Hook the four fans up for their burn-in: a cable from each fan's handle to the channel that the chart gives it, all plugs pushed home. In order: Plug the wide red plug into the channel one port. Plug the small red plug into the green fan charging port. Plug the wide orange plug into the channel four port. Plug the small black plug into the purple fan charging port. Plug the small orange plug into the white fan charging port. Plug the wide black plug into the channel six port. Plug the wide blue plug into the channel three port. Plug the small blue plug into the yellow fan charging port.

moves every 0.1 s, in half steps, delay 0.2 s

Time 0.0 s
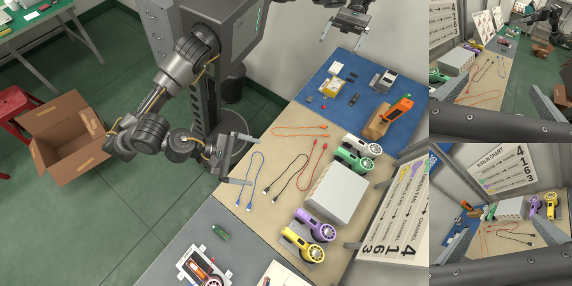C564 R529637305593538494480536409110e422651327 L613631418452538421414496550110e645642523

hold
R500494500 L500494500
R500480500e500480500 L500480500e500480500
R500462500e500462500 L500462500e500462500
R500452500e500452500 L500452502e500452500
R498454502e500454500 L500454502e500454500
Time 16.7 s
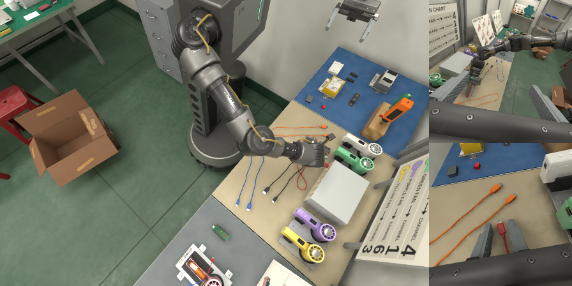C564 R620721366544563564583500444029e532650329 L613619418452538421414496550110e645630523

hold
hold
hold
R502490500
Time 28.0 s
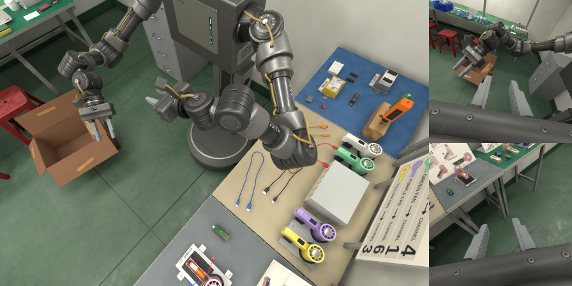C564 R394671342522559422404500473043e375660448 L452619353426538555558496581033e554630311

B521500501
B533500500
B543500500
B551500500
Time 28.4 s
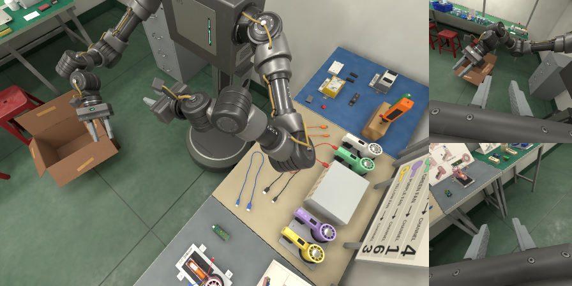C564 R392670340521559422404499473043e372660445 L451619351426538555559497581033e551630308

B558500500
B564500500
B568500500
B569500499
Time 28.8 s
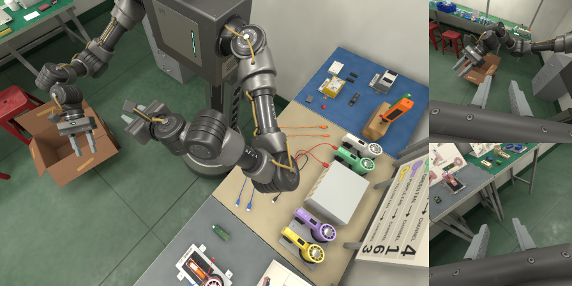C564 R378670324521559422404500474043e359660430 L436619335426538555559496581033e537630292

B571500499
B568500499
B563500500
B558500499
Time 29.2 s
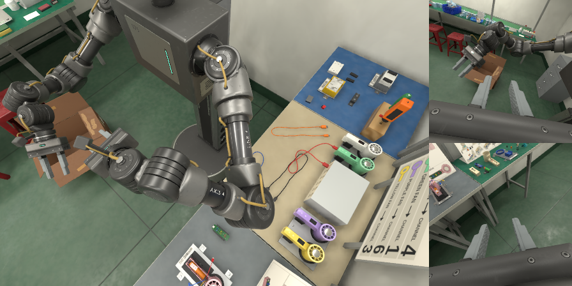C564 R358671302521559422404500474043e339660408 L417619313426538555559496581033e518630270

B550500500
B542500500
B533500500
B521500499
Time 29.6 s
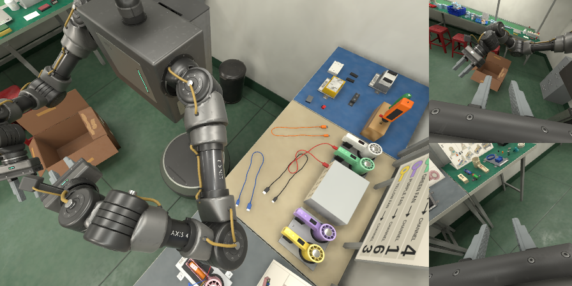C564 R342671283521559422403500474043e323660390 L400620294426538556559496581033e502630252

B510500500
B503500503
B500500509
B499500518
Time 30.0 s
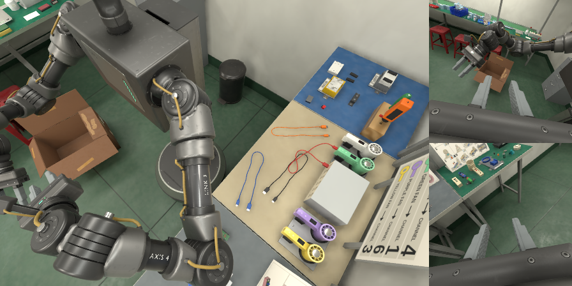C564 R335671276521559422403500474043e317660383 L393620286426538556559496581033e495630244

B499500527
R501500496 L501500496 B500500535
B500500542
R504498499 B500500549
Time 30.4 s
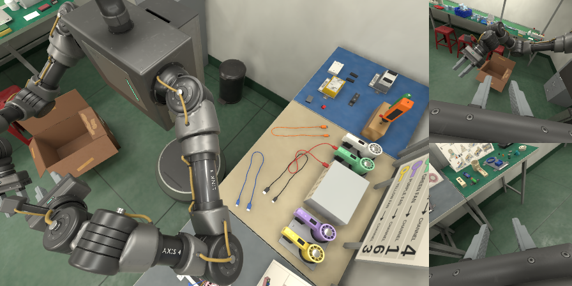C564 R341671272525559423405500469043e317660377 L399619285424538552555496583033e502630247

B500500556
L502500502 B500500562
B500500568
R502500500 B500500571
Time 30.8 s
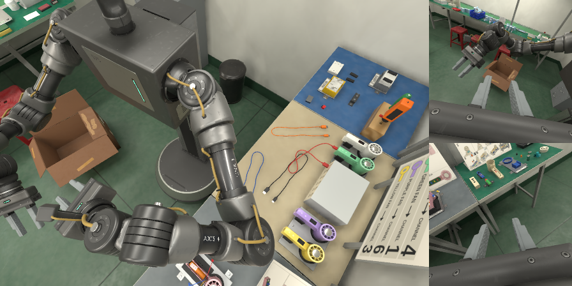C564 R359670258535559427410500457043e321660360 L414619280417538541543496590033e521630256

B500500577
B500500580
B500500584
R502498500 L502500500 B500500585
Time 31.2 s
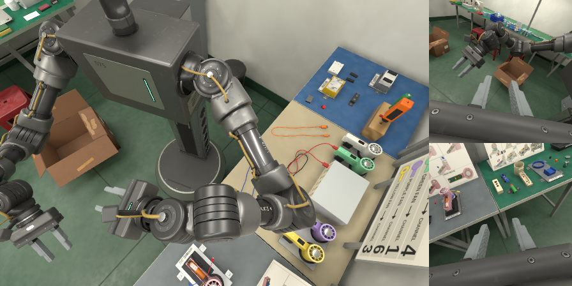C564 R388671243549559436421500439043e330660334 L438619275411538523524496597033e548630275

B500500586
B500500586
B500500587
R500500502 B500500584
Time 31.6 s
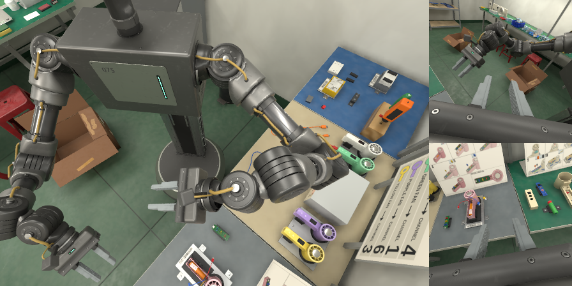C564 R427670234563559450438500421043e348660308 L467619277408538501499496600033e573630304

B500500582
B500500581
B500500576
B500500571
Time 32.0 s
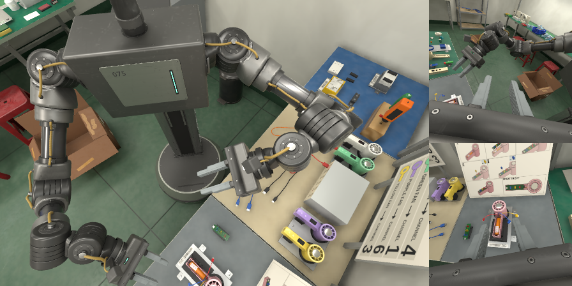C564 R467671234574559467459500409043e372660286 L495619286410538478474496597033e591630338

B500500567
B500500561
R496500499 B500500556
B500500548
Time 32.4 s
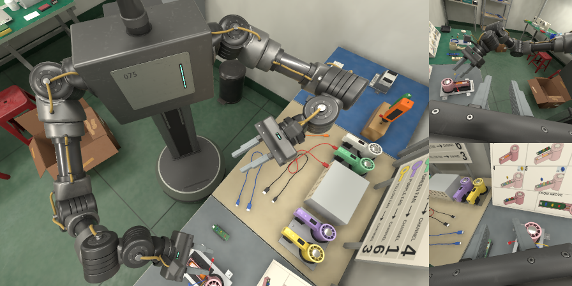C564 R499671242579559483480500402043e395660273 L516619299417538459455496589033e599630370

B500500540
L496498499 B500500533
B500500525
R498498498 L498500498 B500500517
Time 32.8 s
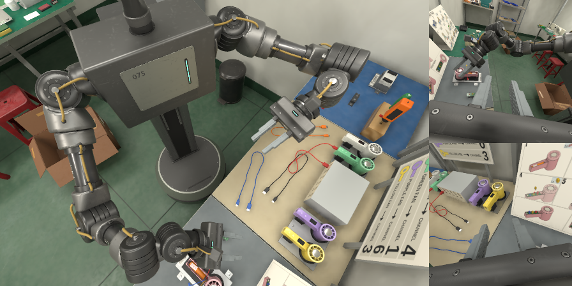C564 R520671252581559495494500400043e413660267 L529619310424538448442496582033e601630393

R496498499 L497500496 B500500509
L498500498
hold
hold
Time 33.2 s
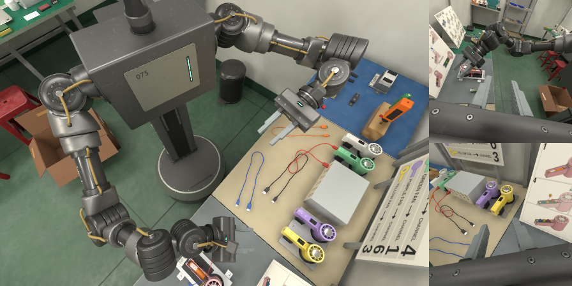C564 R528670256581559499500500400043e420660266 L533619315427538444438496578033e600630401

L500500500
hold
hold
hold
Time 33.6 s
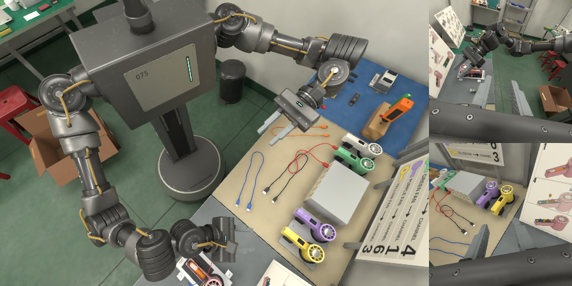C564 R527670256581559499500500400043e420660266 L533619315427538444438496578033e600630401

L500500498
L503500491498496502500
L509502480495490505500e499506508
L518506466491484508500e499512516
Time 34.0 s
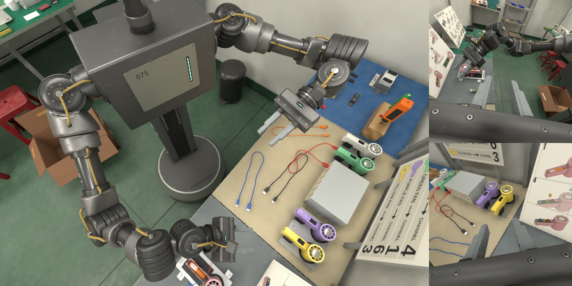C564 R527670256581559499500500400043e420660266 L533619314427538444438496578033e600630401

L528510454488476510500e498516523
L541514444486468513500e495526527
L555520435486460515500e496524533
L575528434487450519500e493528540
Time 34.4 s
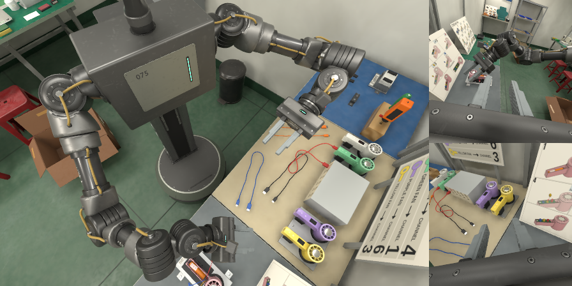C564 R527670256581559499500500400043e420660266 L537621307433530432428497570033e600632403

L597540438487442521500e492530548
L620556446489432520500e489534551
L640572465495426519500e490530555
L659592490502418520500e486530557
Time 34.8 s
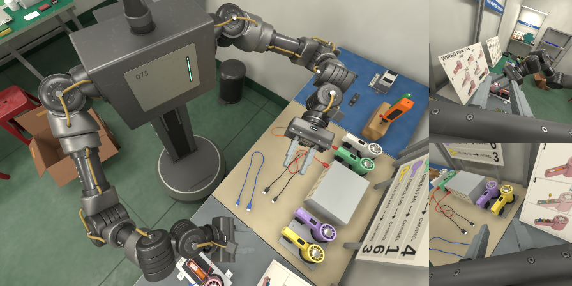C564 R527670256581559499500500400043e420660266 L553627294458517411409492541033e599637411

L672614520506412519500e485526562
L677634556511410518500e485522562
L675650594517408517500e485516562
L664656631524408518500e482514560
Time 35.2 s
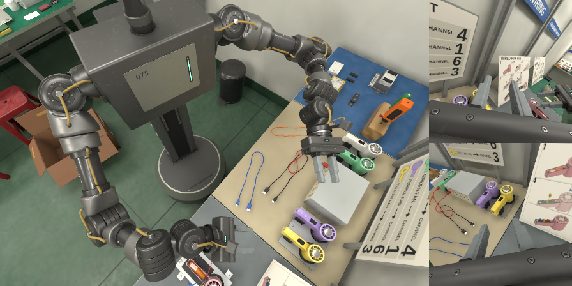C564 R527670256581559499500500400043e420660266 L585647294510516402403479487033e596643422

L641652662527412515500e484508556
L616648684529416515500e485506551
L591638699531420515500e486504547
L567622705531424515500e485502541
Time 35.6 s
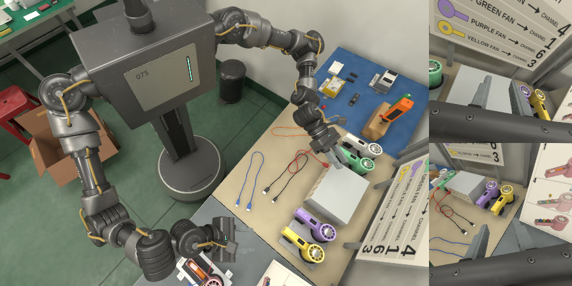C564 R527670256581559499500500400043e420660266 L616678321560535428432476431033e593645434

L543600695528432511500
L525582683526440512500
L511562654522452510500
L505544629519460507500e495494519
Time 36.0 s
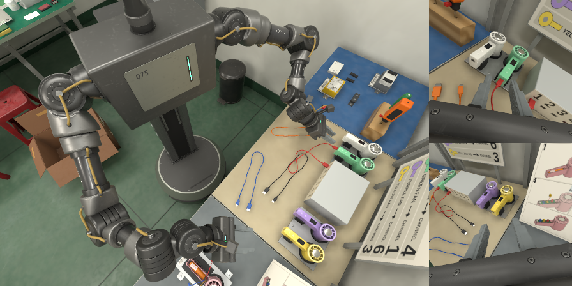C564 R527670256581559499500500400043e420660266 L628701361581552472475488404033e590644444

L500530591515472505500
L498518557509482503500
L501508526
hold
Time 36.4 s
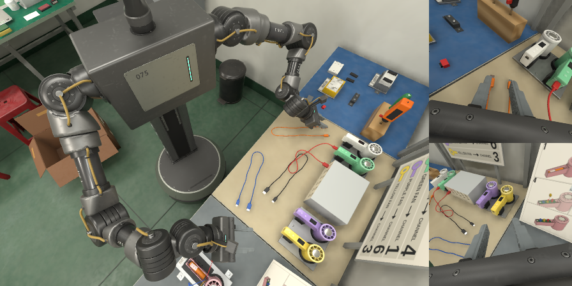C564 R527670256581559499500500400043e420660266 L628709384581558498499499400033e589644448

hold
L498500500
hold
L502502498
L505512495e476538512
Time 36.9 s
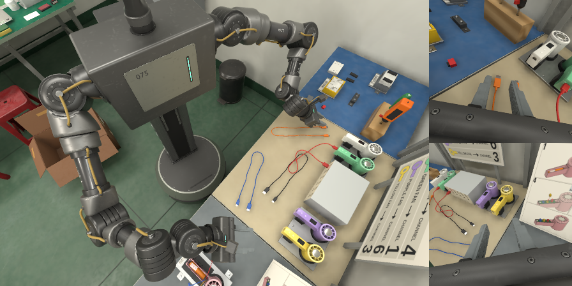C564 R527670256581559499500500400043e420660266 L628710386582558501501500400033e590643448

L514526498e458560526
L525540506502500502500
L532544507
L525538506
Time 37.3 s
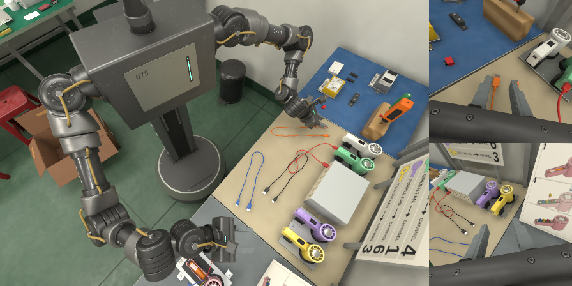C564 R527670256581559499500500400043e420660266 L629712385581558500501500400033e585649450

L518528501
L510516498
L504510499
L500506500
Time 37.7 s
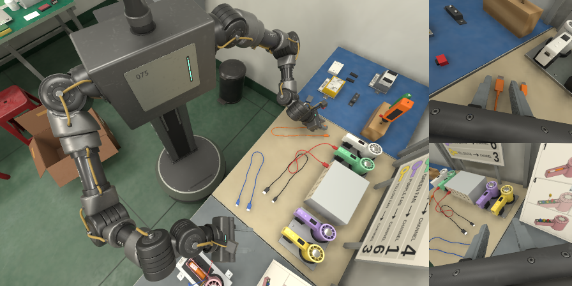C564 R527670256581559499500500400043e420660266 L634720386581559501501501400033e578658453

L500508500
L500508500
L500506500
hold
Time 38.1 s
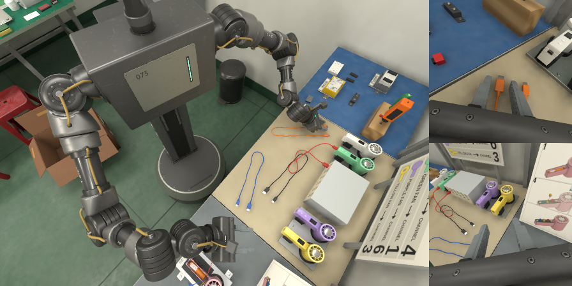C564 R527670256581559499500500400043e420660266 L635722386581558501501501400033e577659453

hold
L500504500500502500467
hold
hold
hold
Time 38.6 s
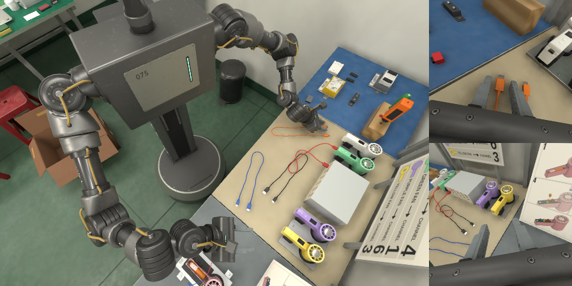C564 R527670256581559499500500400043e420660266 L635722386581558500500500400032e577660453

L500502498
L500494498
L499482496
L493458483500506500500
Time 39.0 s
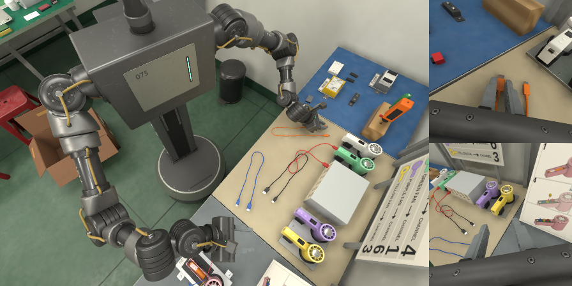C564 R527670256581559499500500400043e420660266 L635722386581558500500500400015e577659453

L484440466500512500500
L471434442500520500500
L457440420500526500500
L446460404500530500500
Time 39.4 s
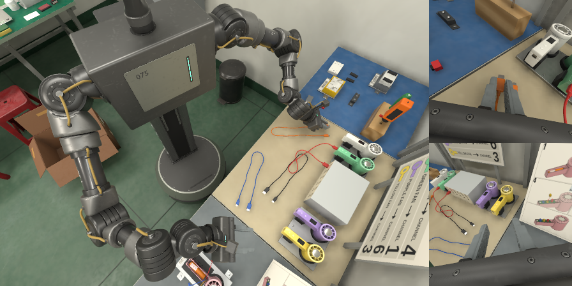C564 R527670256581559499500500400043e420660266 L633713382581558496494500400015e579656454

L441482399500528500500
L437494398500526500500e528510416
L437496398500526500500e521514411
L433500396500528500500e513518412
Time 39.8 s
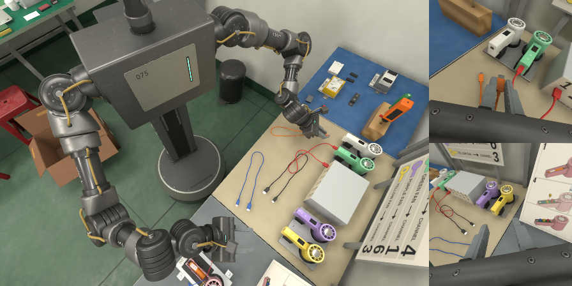C564 R527670256581559499500500400043e420660266 L622706362579558480475501403015e586652445

L435498396500528500500
L432498394500528500500
L433498396498526500500
L439502399498526500500
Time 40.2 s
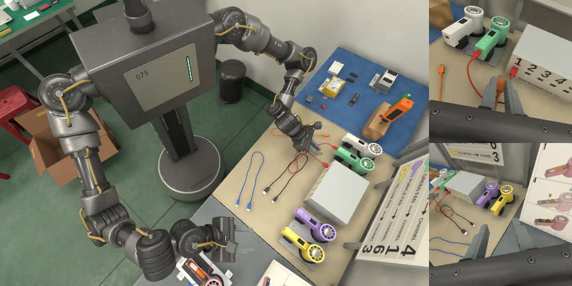C564 R527670256581559499500500400043e420660266 L610706341573559466457501410015e589655427

L445508400500526500500e463556474
L472518422500524500500
L501530447498520500500
L518530474498514502500
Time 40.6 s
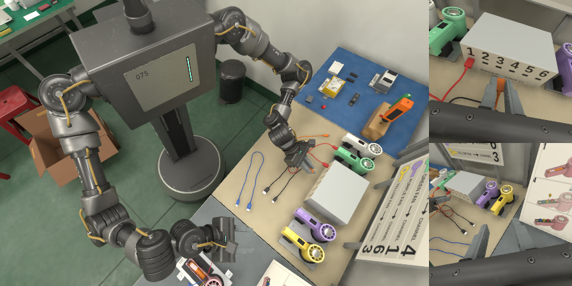C564 R527670256581559499500500400043e420660266 L598707320566558453442501419015e585663416

L518520489
L511508496
hold
hold
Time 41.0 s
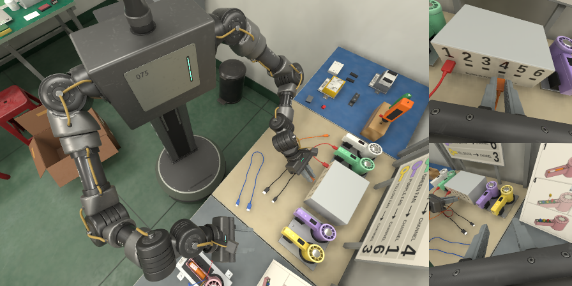C564 R528670256581559499500500400043e420660266 L601712315562558447435500424015e580670419

hold
hold
hold
hold
L502500498
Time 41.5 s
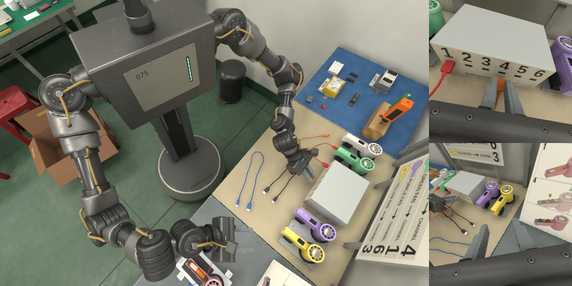C564 R527670256581559499500500400043e420660266 L601712315562559447435499424015e580670419

L505502495502500498500
L507502493
L509500492
L509500492
L511500492
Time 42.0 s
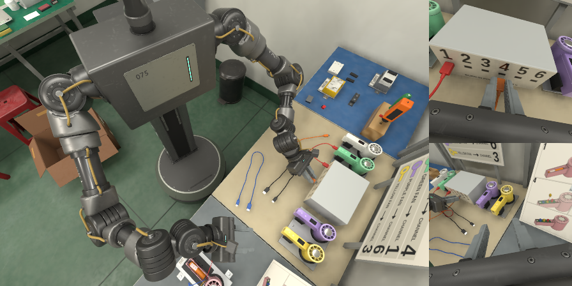C564 R527670256581559499500500400043e420660266 L602712314562558448435501424015e580670418

L510500490
L514500487
L516500487
L520500486
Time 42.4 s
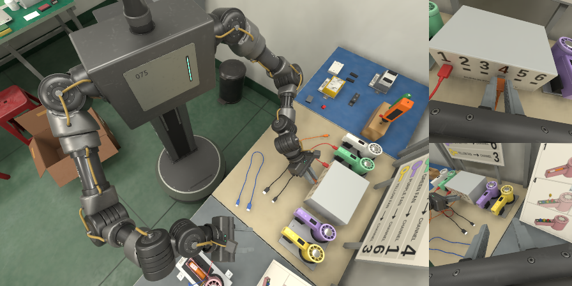C564 R527670256581559499500499400043e420660266 L603712313562559448435501424015e579670417

L520500486
L502502500500500500500
hold
hold
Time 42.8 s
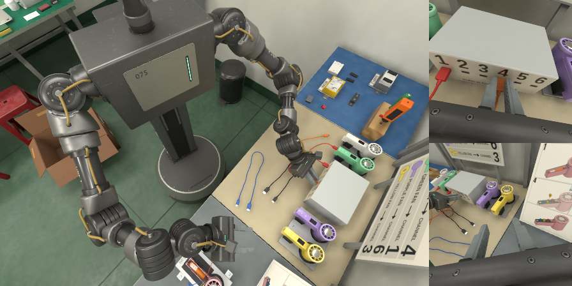C564 R527670256581559499500499400043e420660266 L604712312562559448435501424015e579671417

hold
hold
hold
L500500500498500500500
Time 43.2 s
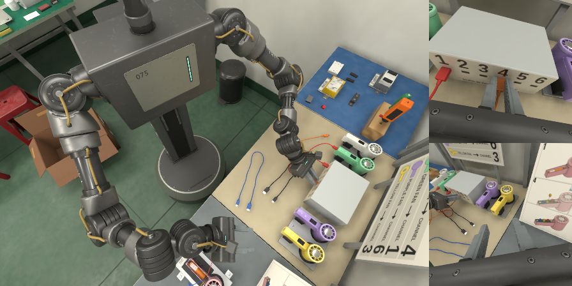C564 R527670256581559499500500400043e420660266 L604712312562559448435501424015e580670417

L498500502498500500510
L496500503498500500508
hold
hold
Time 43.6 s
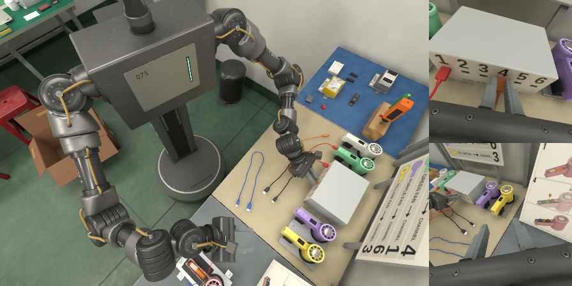C564 R527670256581559499500500400043e420660266 L604712312562559448435500424017e580670417

L500498500
L495490505
L487478508
L473468507500512498500
